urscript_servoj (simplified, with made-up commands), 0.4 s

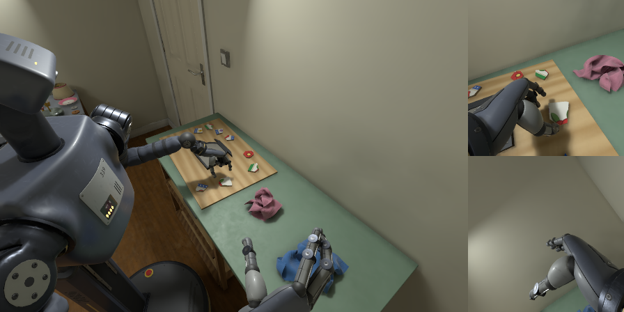R joints 17 28 14 126 -97 49 -135, 498 -192 1255, 23 97 -4, 89 -19 41, 96, tips 15 -12 123, 21 106 124, 4 106 125, -13 107 122, -28 104 102. L joints -29 25 28 123 42 -58 29, 385 385 852, 22 -39 -90, -88 -48 -1, 46, tips 15 -5 125, 15 -88 125, 6 -43 74, -10 -40 66, -22 -39 59. Torso joints 735. Camera 425 -370 1594, 2 76 -65, 100 -5 -3
right: servoj([0.2991, 0.4928, 0.2416, 2.1949, -1.6989, 0.8586, -2.3648])
right: rq_move(0)
right: set_thumb([0.015, -0.012, 0.123])
right: set_index([0.021, 0.106, 0.124])
right: set_middle([0.004, 0.106, 0.125])
right: set_ring([-0.013, 0.107, 0.122])
right: set_little([-0.028, 0.104, 0.102])
left: servoj([-0.5092, 0.4402, 0.4801, 2.1461, 0.7313, -1.0118, 0.5069])
left: rq_move(134)
left: set_thumb([0.015, -0.005, 0.125])
left: set_index([0.015, -0.088, 0.125])
left: set_middle([0.006, -0.043, 0.074])
left: set_ring([-0.010, -0.040, 0.066])
left: set_little([-0.022, -0.039, 0.059])
set_torso([0.735])

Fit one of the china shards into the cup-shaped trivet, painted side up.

right: servoj([0.2985, 0.4930, 0.2425, 2.1957, -1.6982, 0.8587, -2.3648])
left: servoj([-0.4874, 0.4961, 0.4008, 2.0900, 0.8219, -0.9761, 0.3962])
left: set_middle([0.006, -0.044, 0.074])
left: set_ring([-0.010, -0.040, 0.065])
left: set_little([-0.021, -0.039, 0.058])
